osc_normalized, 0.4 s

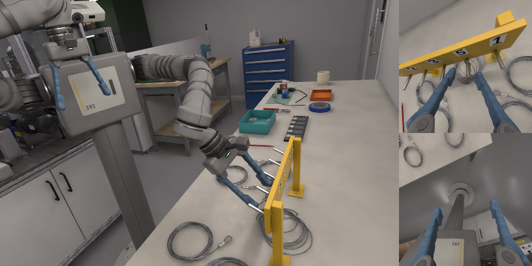R 327 -94 402, 0 0 -100, 18 -98 0, 124. L 758 150 133, 42 38 -82, 5 -92 -39, 52. Camera 1070 -213 533, -75 51 -41, 61 78 -16

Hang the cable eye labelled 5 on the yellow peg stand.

[0.000, 0.000, 0.000, 0.000, 0.000, 0.000, -1.00, -0.101, -0.038, 0.052, 0.000, 0.000, 0.000, 0.16]
